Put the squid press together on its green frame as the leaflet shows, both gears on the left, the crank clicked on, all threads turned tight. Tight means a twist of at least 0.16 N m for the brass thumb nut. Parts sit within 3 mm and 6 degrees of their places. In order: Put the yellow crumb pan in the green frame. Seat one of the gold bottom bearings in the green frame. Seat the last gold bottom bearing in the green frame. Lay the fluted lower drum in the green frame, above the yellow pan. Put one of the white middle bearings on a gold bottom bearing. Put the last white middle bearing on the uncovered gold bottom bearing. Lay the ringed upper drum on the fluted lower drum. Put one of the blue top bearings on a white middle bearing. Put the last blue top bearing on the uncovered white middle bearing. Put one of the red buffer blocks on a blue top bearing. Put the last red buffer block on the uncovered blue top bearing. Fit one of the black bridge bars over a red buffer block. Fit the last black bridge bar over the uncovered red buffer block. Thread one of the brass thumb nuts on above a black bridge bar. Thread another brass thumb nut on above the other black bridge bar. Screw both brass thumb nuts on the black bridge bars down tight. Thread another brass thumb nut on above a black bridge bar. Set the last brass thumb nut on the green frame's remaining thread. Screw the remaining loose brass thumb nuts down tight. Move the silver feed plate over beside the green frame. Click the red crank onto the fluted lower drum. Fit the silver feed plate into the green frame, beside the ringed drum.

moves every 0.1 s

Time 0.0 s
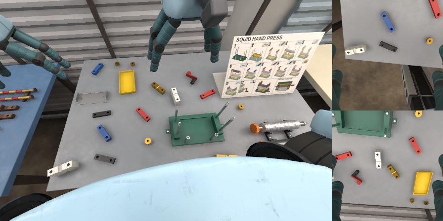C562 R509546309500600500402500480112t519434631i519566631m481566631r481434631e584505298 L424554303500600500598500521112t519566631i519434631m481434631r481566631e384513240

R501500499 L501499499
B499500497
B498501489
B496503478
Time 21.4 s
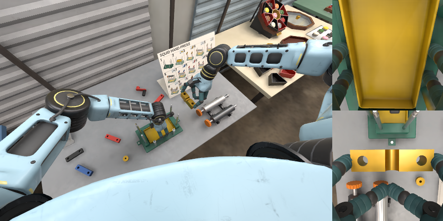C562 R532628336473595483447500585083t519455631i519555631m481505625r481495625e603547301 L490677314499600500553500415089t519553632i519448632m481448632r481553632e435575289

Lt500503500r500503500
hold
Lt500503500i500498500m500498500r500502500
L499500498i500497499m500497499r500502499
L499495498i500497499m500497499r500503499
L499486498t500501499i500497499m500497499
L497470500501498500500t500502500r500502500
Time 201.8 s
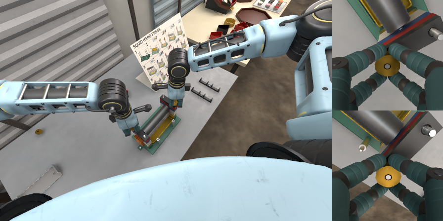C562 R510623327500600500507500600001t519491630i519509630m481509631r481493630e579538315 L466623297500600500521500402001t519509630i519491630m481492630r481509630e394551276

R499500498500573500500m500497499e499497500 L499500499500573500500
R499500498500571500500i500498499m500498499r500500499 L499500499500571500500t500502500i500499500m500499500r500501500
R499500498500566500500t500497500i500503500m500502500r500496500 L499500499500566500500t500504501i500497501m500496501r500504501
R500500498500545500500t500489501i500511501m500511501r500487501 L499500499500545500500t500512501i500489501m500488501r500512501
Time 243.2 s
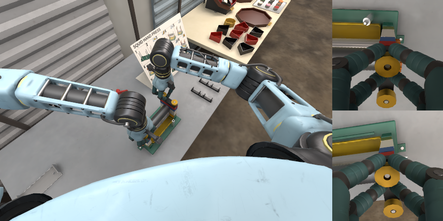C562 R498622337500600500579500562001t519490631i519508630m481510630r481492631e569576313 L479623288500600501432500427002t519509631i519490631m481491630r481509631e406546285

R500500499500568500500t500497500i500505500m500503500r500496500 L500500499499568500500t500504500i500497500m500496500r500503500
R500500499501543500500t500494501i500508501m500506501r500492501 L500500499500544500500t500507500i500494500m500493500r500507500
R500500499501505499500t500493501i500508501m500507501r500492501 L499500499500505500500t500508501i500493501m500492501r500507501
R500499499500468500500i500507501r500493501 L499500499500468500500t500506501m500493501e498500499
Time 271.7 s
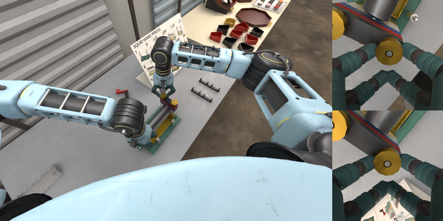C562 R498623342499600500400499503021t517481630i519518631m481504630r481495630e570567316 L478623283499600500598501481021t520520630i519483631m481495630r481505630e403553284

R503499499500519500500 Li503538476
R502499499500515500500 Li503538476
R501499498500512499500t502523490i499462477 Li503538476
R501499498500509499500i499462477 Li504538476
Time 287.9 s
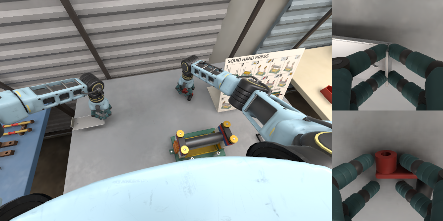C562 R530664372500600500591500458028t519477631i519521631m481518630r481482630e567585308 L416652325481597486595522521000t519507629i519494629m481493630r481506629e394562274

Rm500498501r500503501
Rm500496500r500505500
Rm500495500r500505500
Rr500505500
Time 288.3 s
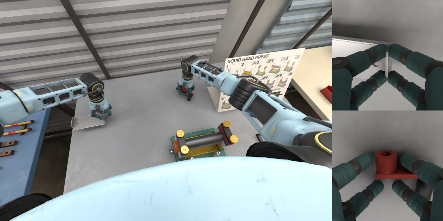C562 R530664372500600500591500458030t519476631i519522631m481512631r481488631e567585308 L416652325481597486595522521000t519507629i519494629m481493630r481506629e394562274

Rm500495500r500505500
Rm500495500r500505500
Rm500495500r500505500
Rm500495500r500505500
Rt500507498i500491497m500493496r500507496
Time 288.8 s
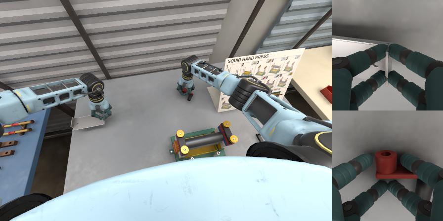C562 R530664372500600500591500458030t519476631i519522631m481507631r481493631e567585308 L416652325481597486595522521000t519507629i519494629m481493630r481506629e394562274

Rt500517494i500475490m500479487r500521487
Rt500505500i500495500m500497500r500502500
Rt500500501i500499501m500497499r500503499
Rt500510497i500485494m500483491r500517491
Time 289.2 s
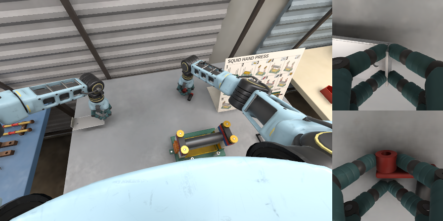C562 R529663372500600500591500458020t519481631i519517630m481506631r481493631e567585308 L416652325481597486595522521000t519507629i519494629m481493630r481506629e394562274

Rt500520491i500471484m500470479r500531479 Lt500473483m500543456
Rt500524488i500466479m500466473r500535473
Rt500522489m500466474r500534474
Rt500522490i500467480m500466474r500535474
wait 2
R501496499
R501492499
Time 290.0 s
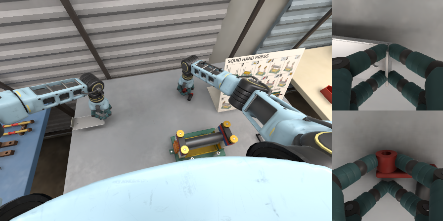C562 R530663372500600500591500458015t519483629i519514629m481505630r481495630e567585308 L416652325481597486595522521000t519507629i519494629m481493630r481506629e394562274

R501487499
R501484498
R501487498
hold
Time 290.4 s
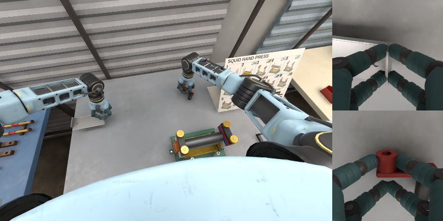C562 R530659372500600501591500458015t519483629i519514630m481505630r481495630e570584308 L416652325481597486595522521000t519507629i519494629m481493630r481506629e394562274

hold
R500498499
hold
hold
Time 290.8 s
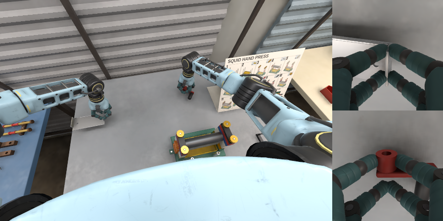C562 R529659372500600500591500458015t519483629i519514630m481505630r481495630e570584309 L416652325481597486595522521000t519507629i519494629m481493630r481506629e394562274

R501492499
R501484499
R501479499
R500478498
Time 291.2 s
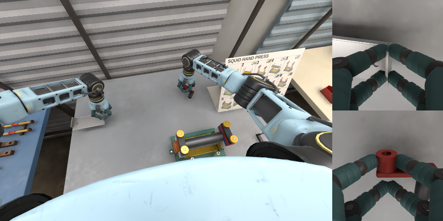C562 R530655372500600501591500457015t519483629i519514630m481505630r481495630e571583309 L416652325481597486595522521000t519507629i519494629m481493630r481506629e394562274

R500483498
Lt500474484i499541461m499543455
hold
hold
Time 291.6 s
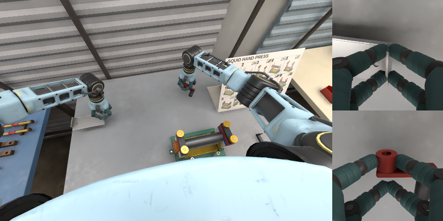C562 R530651372500600501591500458015t519483629i519514630m481505630r481495630e573582309 L416652325481597486595522521000t519507629i519494629m481493630r481506629e394562274

hold
hold
B498496504
B494489511
B489481518
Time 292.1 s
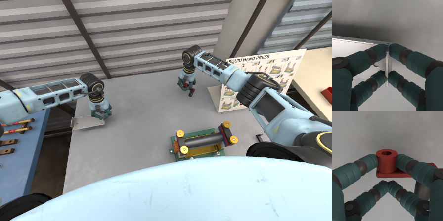C562 R530651371500600500591500458015t519483629i519514630m481505630r481495630e574581309 L417652325481597486595522521000t519507629i519494629m481493630r481506629e396562272

B485474525
B482467532
B479461539
B476455544
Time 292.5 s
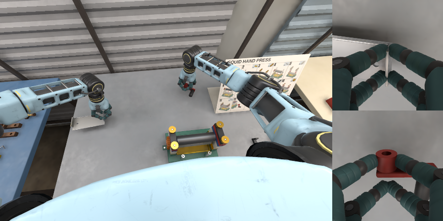C562 R530651372500600500591500458015t519483629i519514630m481505630r481495630e575582309 L417652325481597486595522521000t519507629i519494629m481493630r481506629e396562271

B474450549
B472445553
B470442556
B469440558
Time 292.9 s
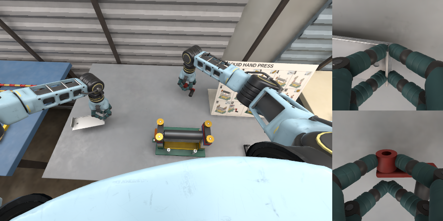C562 R530651372500600500591500458015t519483629i519514630m481505630r481495630e573582309 L417652325481597486595522521000t519507629i519494629m481493630r481506629e395562274

Ri500466479 B469439559
B469439559
B470440559
B470442557
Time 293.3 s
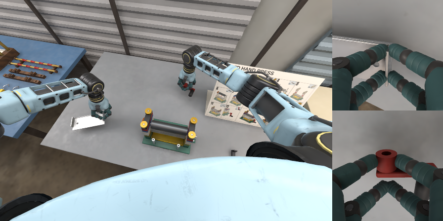C562 R529651372500600500591500458015t519483629i519514629m481505630r481495630e572582310 L416652325481597486595522521000t519507629i519494629m481493630r481506629e394562274

Li499541461m499543454r499460462 B471445554
B473448550
B476453545
B479459540
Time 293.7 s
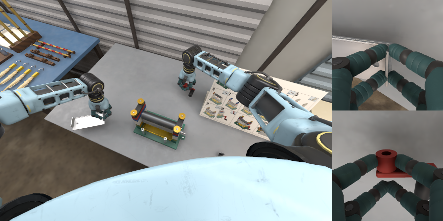C562 R529651372500600500591500458015t519483629i519514629m481505630r481495630e572582310 L416652325481597486595522521000t519507629i519494629m481493630r481506629e394562274

B481465534
B484472528
B489480521
B493487513
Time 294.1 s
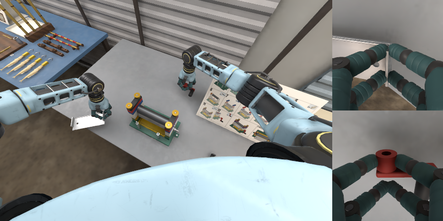C562 R529651372500600500591501458015t519483629i519514629m481505630r481495630e571582310 L416652325480597486595522521000t519507629i519494629m481493630r481506629e393562274

hold
hold
hold
hold
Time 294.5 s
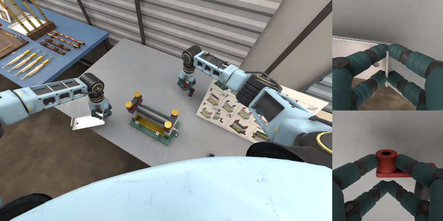C562 R530651372500600500591500458015t519483629i519514629m481505630r481495630e573581309 L416652325481597486595522521000t519507629i519494629m481493630r481506629e394562274

hold
hold
hold
hold
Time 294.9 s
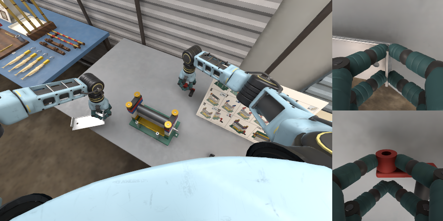C562 R530651372500600500591500458015t519483629i519514629m481505630r481495630e573582309 L416652325481597486595522521000t519507629i519494629m481493630r481506629e394562274

hold
L508491493503488500500
L517483486506473499500
L522476477509456498500
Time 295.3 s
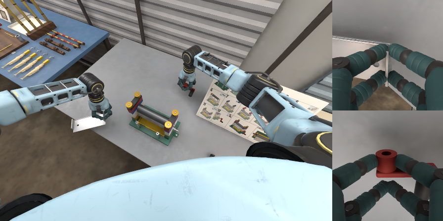C562 R530651372500600500591500458015t519483629i519514629m481505630r481495630e573582309 L419650323483598486592521532000t519507629i519494629m481493630r481506629e393561272

L524474470510444497500t500474485i499541461m499543453r499460462
L523473467509436497500
L522474467507432496500
L524475471505430495500e483494475
